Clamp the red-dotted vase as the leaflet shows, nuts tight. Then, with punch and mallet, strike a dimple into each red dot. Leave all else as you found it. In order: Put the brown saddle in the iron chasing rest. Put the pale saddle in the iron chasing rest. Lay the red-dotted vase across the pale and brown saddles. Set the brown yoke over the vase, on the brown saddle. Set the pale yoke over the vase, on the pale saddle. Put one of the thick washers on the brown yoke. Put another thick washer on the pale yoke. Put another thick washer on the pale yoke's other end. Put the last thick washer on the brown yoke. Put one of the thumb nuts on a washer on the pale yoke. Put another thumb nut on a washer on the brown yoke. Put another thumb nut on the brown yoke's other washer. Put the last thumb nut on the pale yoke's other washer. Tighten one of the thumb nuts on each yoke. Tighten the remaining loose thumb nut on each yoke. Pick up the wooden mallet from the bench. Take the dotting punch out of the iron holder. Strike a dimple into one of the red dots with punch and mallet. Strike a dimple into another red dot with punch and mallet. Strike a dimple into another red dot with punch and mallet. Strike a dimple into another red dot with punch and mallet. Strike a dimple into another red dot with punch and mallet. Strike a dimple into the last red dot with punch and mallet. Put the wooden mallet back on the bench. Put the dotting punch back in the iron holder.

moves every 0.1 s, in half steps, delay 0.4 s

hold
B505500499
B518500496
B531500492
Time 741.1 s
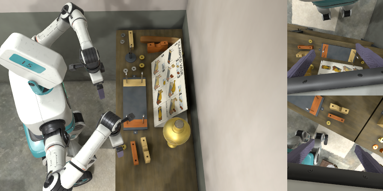C566 R471850351500600500535500407128e425795292 L449845418500600500465500594128e421797486

B537500491
B531500493
B517500496
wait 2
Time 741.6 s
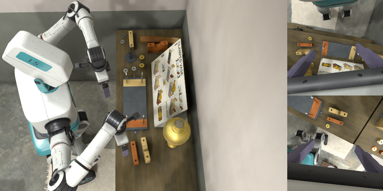C566 R479850352500600500534500406128e430795294 L457845420500600500466500594128e429797488

hold
hold
hold
hold
R500510497504506498460 L506508512500500500460
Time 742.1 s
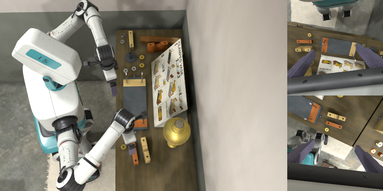C566 R484850353500600500533500406128e437795297 L463845422500600500467500594128e438797490

R502528491510514498460 L515520530501502498460
R504560485515526497460 L527538553500502497460
R505588481521534496500e492606434 L534550569500504497500
R504590485523532498460e488612442 L533548570500504497500
R503578490518528499462e474572466 L528540561503502497460
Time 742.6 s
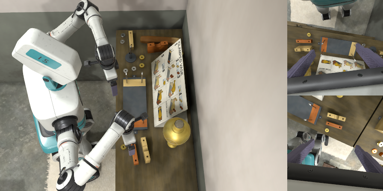C566 R484852353501600502530502405128e437796295 L464846424500600500467500595128e438797491

R502570491516526500500e449522484 L524536553503502497462
R509580495519532505500e449500493 L529542562503504497500
R524598502526546513500 L538552580501504496500
R545596518526556521500 L545562591501504496500
R561576539521558528500 L545564593502504494500
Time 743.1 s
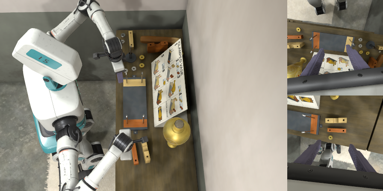C566 R486875349507597522500522402075e429820281 L474859442503600500470501596050e437807507

R563562549510558532500 L544562589502504494500
R553556543495560532500 L543560586501504496500e478536536
R540554533483562527500 L542558588503504497500e476532532
R526556521471564520500e589642546 L544558589502504494500
R517556514465564515500 L542562591502504494500
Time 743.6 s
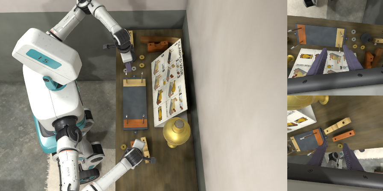C566 R497896355503592538454536419050e434824281 L484874463507600501474501597050e433817519

R514552509461562510500 L544564592502504494500
R509548505465554505500 L545564593502504494500
R506536502474540500500 L545562593502504494500
R503522500484524500500 L545562593502504494500
R500510500 L544562592502504494500
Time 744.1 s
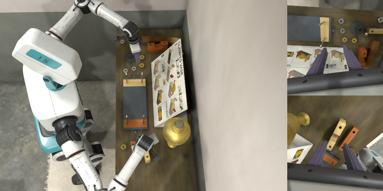C566 R505911361500599517411507456050e460858289 L497891487511599501478501598050e427828528

R500502500498502499500 L545560591502504494500
R500500500 L543558586503504493500
L538550574504504495500
L528534551503504497500
L519518528501502496500
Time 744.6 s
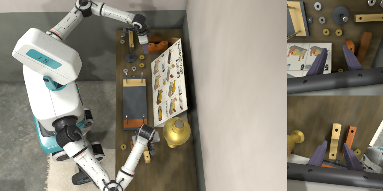C566 R506918362500600500402500480050e469869299 L511910516516599502483501598050e427840531

L510506510
hold
hold
hold
hold
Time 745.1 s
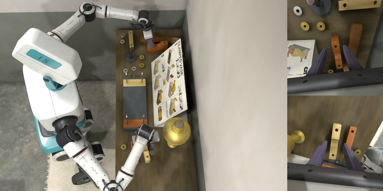C566 R506919362501600500402501480050e469869299 L517919528519598502486500599050e429845529

L500512500500498500500
L500526503
L500536503
L500540503
L502540501
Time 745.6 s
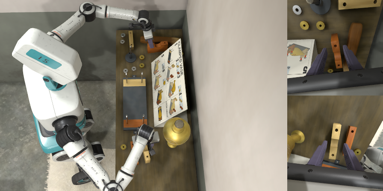C566 R506918362501600500402501480050e469869299 L517918528519598503485500599050e430845529

L500538500
L500532500
L500526500500498500460
L500514500500498500460
L500506500500500500460
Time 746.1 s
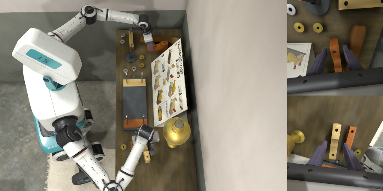C566 R506918362501600500402501480050e469869299 L517929529519598503485500599050e430850528

hold
L500500500500500500460
L500500500500500500474
hold
hold
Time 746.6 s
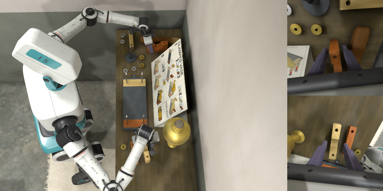C566 R506918362501600500402501480050e469869299 L517933529519598503484500599036e431852527

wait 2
L500482500
L501460498
L499426494
L493400489
L485386475e480438515
L474390459500502500500
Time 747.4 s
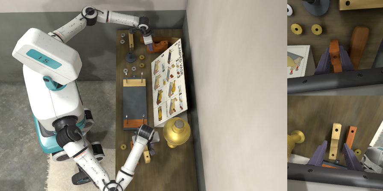C566 R506919362500600500402500480050e469869299 L517931529519598503484500599026e431852527

L464404437
L453422421500504500500
L445444409
L440462400499504502500
L440476393
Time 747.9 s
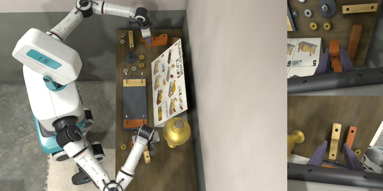C566 R506919362500600500402500480050e469869299 L513904522519598503485500599026e426839531

L443484389499504502500
L448488386499506502500
L454488383
L462486379499504502500e538474469
L469486380497504500500
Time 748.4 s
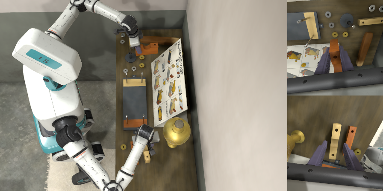C566 R506918362500600500402500480050e469869299 L497892496519598503488499599026e420831534

L477486379497504500500
L486486378500504500500
L491486377500506500500
L497486377
L501490378498504499500e554480408
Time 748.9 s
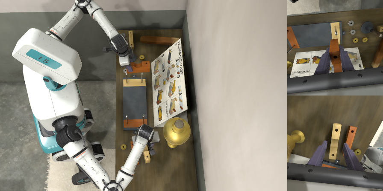C566 R506918362501600500402501480050e469869299 L486888464519598502491499600026e429825526

L503498379498504499500e548484403
L503512384498504499500e540496406
L502524399498504499500e532506416
L503530436
L503532471
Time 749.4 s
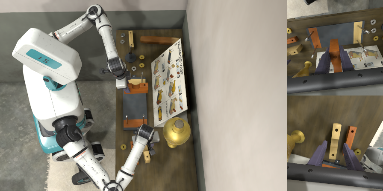C566 R506918362501600500402501480050e469869299 L483885427519598502496499600026e448819497

L501520493
hold
hold
hold
L499498492
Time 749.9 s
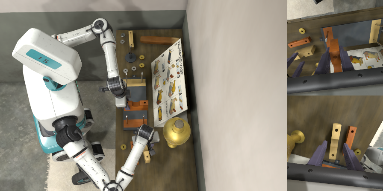C566 R506919362501600500402501480050e469869299 L484892411519598501497499600026e453822483

L498498480
L495498468
L493502464
L494508472498500499500
L499512486
L499512494
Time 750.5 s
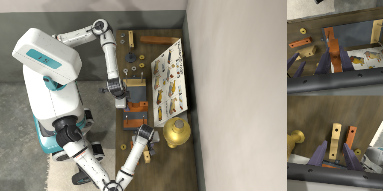C566 R506918362501600500402500480050e469869299 L483892409519598501497499600026e454822482

L500512497
L500512500
L500512500
L500512500
L498510499
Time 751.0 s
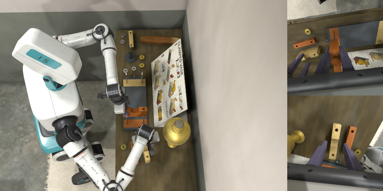C566 R506918362501600500402500480050e469869299 L482895403519598501497500600026e455823476

L497506497
L495504496
L495502496
hold
L495500496
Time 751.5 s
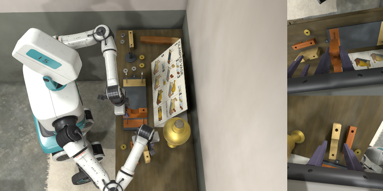C566 R506918362501600500402501480050e469869299 L482898403519598500497500600026e455824476

hold
hold
L498504499
L500508503
L500514503
L502516501
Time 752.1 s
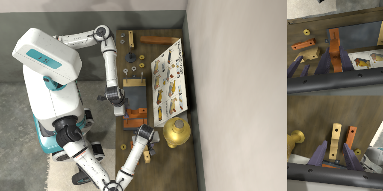C566 R506919362500600500402500480050e469869299 L482899403520598501497499600026e455824476

L500520500
L500524500
L500536500
L500548500
L500558500
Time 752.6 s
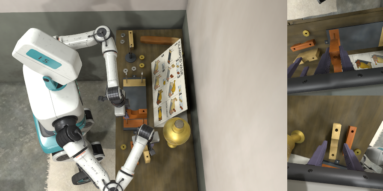C566 R506918362501600500402501480050e469869299 L482903403519598500497500600026e456827476

L500564500
L502564501
L500560500
L500550500
L500536500500500500510
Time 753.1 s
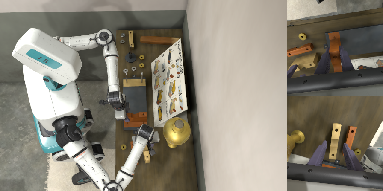C566 R506918362501600500402501480050e469869299 L482917403519598501497500600026e457834475

L500520500
L500510500
hold
hold
hold
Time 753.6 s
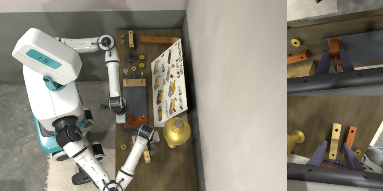C566 R506918362501600500402501480050e469869299 L482929403518598500497500600026e458840474

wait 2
R502512501
R502526501500500503500
R502536501
R502540501
R502542501
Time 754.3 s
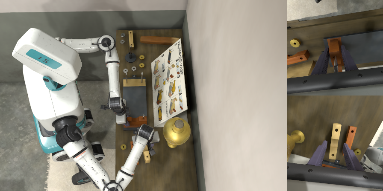C566 R506919362501600500402501480050e469869299 L482929403519598500497500600036e458840473

R500540500
R500532500
R500526500500500500460
R500514500501500498460
R500506500501500498460
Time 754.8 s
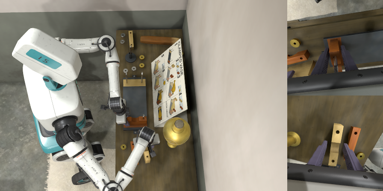C566 R507929362499600500402499480050e468871299 L482929403519598500497500600036e458840474

hold
R500500500500500500471
hold
hold
hold
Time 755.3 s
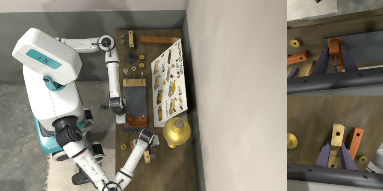C566 R507934362500600501402500480026e466873299 L482929403519598500497500600036e458840474

hold
L500482500
L500460500
L502426501
L500398500
L499382502
L499376504
L500374510
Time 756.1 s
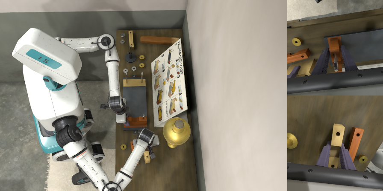C566 R507934362500600501402500480026e466873299 L482925403519598500497500600036e458838474

R500498500 L500376516
R500482500 L498378524
R500456503 L496382533502500501510
R500420510500496500500 L496390553
R499394520500490500500e536466519 L493404572
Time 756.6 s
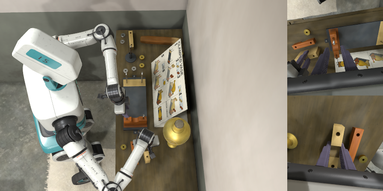C566 R507934362500600501402500480026e466873299 L482890405519598500497500600036e453819479

R496384543499482502500e554450531 L490436595500500503500
R492390563499474502500e565442547 L487472611
R492404583500466500500e568436563 L487508618500500503500
R491416601500458500500e568430578 L484532618500500503500
R490430611500454500500e562424589 L478546616502500504500
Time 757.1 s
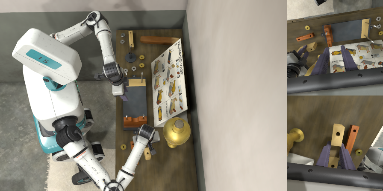C566 R507918364500600501403500476026e471868301 L481862416519598501498500600045e447809487

R490442618501452498500e553418594 L472550614502500504500
R487454624501450498500e539414601 L465550610
R488464626503448500500e525414603 L459548608500500503500
R488472626503446500500e516440611 L454548607e411544572
R489476628503446500500 L450548606501500506500e404542564
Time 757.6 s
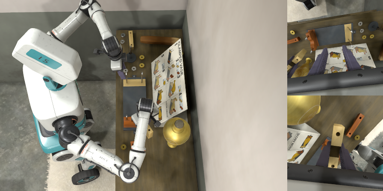C566 R504892391499600499419499441026e492846325 L477866451516599500498500600046e433818520

R488482629501446498500 L447546604e396540555
R487488631501446498500 L445548602e388542546
R486492628503448500500 L441548601500498503500
R490494618503452500500 L439546600
R494498587504462498500 L438546599502500504500
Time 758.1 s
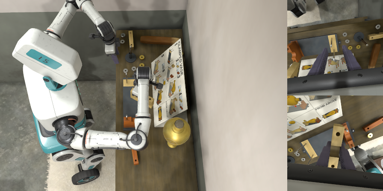C566 R502883426499600499458499409026e497831357 L465879481513599500498500600046e407831540

R496498556504476498500 L438546596
R500498526503490500500 L439544592
R501500508 L441542586500500503500
L456532564
R501500498500500500500 L473518540
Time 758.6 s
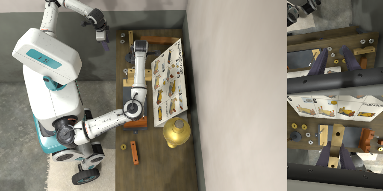C566 R499882454499600499498499400026e491830382 L451891507512599500498501600046e381840546

L488508518
hold
L500500500502500501500
hold
R499500502
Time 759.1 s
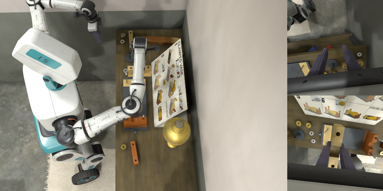C566 R499882458500600500502500400026e490830385 L438901527510599499498501600046e358843543

R494506508
R488514518
R478524531
R471532539
R471536539
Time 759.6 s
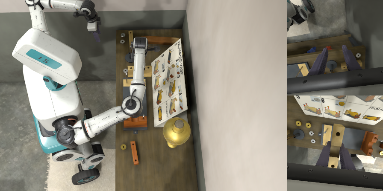C566 R499882458500600500502500400026e490830386 L438901527510600500498500600046e358843543

R477536535
R484530523
R491524511
R497516503
R500512500
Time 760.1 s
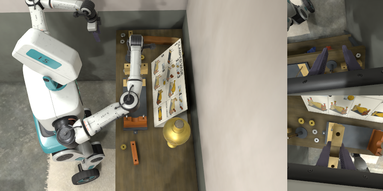C566 R493889466500600499502499400026e487833393 L438901527510600500498500600046e358843543

R500512500
R500512500
R500512500
R500510500
R497506503
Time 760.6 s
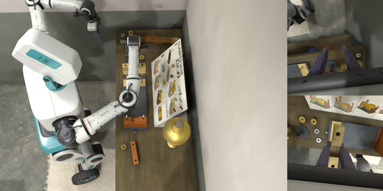C566 R491896469500600500502500400026e486836395 L438901527510600500498500600046e358843543

R495504503
R495502503
hold
hold
R500502500
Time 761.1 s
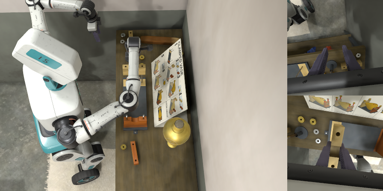C566 R491899470500600500502500400026e486838395 L438901527510600500498500600046e358843543

R503506497
R503512497
R501516498
R500520500
R500526500
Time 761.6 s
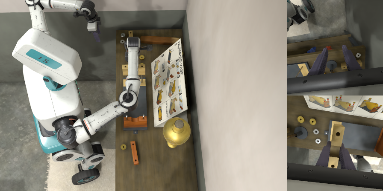C566 R491900470500600500502500400026e486838396 L438901527510600500498500600046e358843543

R500536500
R500548500
R502558501
R500564500
R500564500
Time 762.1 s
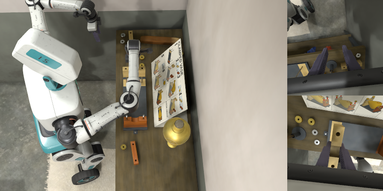C566 R491907469500600500502500400026e487842395 L438901527510600500498500600046e358843543

R500560500
R500548500
R500536500500500500510
R500522500
R500510500
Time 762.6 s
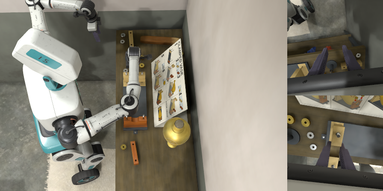C566 R491924469500600500502500400026e486851395 L438901527510600500498500600046e358843543

hold
hold
R500502500
hold
hold
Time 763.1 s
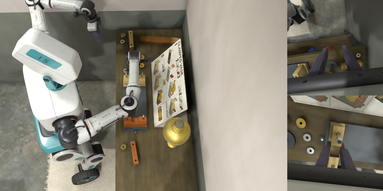C566 R491930470499600500502500400036e485854395 L438901527510600500498500600046e358843543

hold
R500480500
R500456500
R501422498
R503394497500502500500
R516382487503508500500
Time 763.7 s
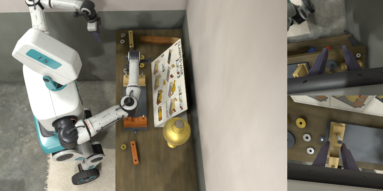C566 R491930470500600500502500400036e485854395 L438901527510600500498500600046e358843543

R533384472506516502539
R552398455509524505500
R568414442512532504500
R579432430513538506500
R584446424515542507500
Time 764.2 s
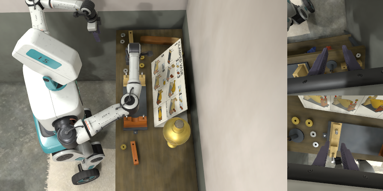C566 R493907468500600501500501400036e488842393 L438901527510600500498500600046e358843543

R584454419514544509500
R580456413514544511500
R573458407516544513500
R564458402516544513500
R557458397514544514500
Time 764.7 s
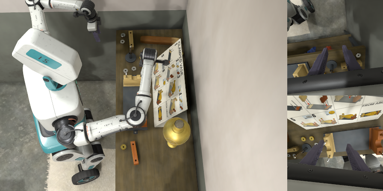C566 R511885451498599513468512406075e495834371 L438901527510600500498500600046e358843543

R553456396513544516500
R548456393513542519500
R542456390513542519500
R538458389512542520500
R537458388512540520500
